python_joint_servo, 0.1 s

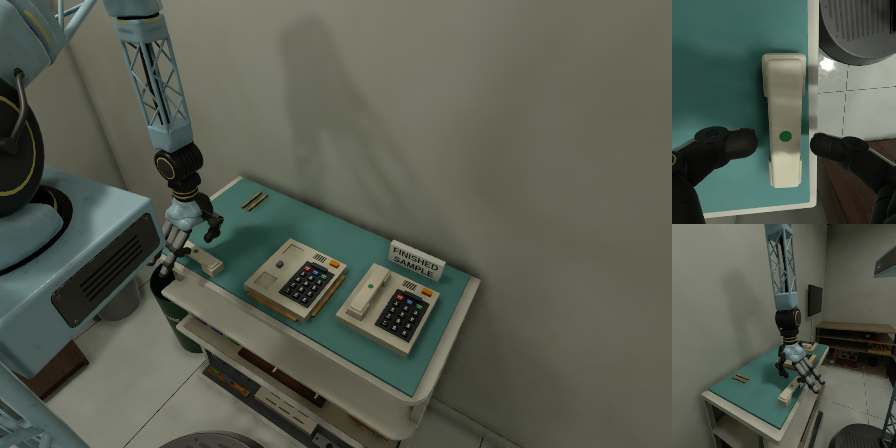R joints -23 71 -3 114 -59 -5 -81, 503 175 75, -5 1 -100, -95 30 5, 46, tips 0 -36 158, 30 124 157, 0 34 160, -30 124 158. Torso joints 904. Base. Camera -98 -452 896, 69 25 -68, 37 -93 3
arm.servo_j([-0.401, 1.242, -0.044, 1.988, -1.037, -0.084, -1.420])
arm.gripper.move(0.046)
arm.move_thumb(0.000, -0.036, 0.158)
arm.move_index(0.030, 0.124, 0.157)
arm.move_middle(0.000, 0.034, 0.160)
arm.move_ring(-0.030, 0.124, 0.158)
torso.move(0.904)
base.move(0.000, 0.000, 0.000)

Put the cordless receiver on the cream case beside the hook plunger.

arm.servo_j([-0.395, 1.247, -0.014, 1.972, -1.070, -0.055, -1.437])
arm.move_thumb(0.000, -0.035, 0.159)
arm.move_index(0.030, 0.125, 0.157)
arm.move_middle(0.000, 0.033, 0.160)
arm.move_ring(-0.030, 0.125, 0.157)
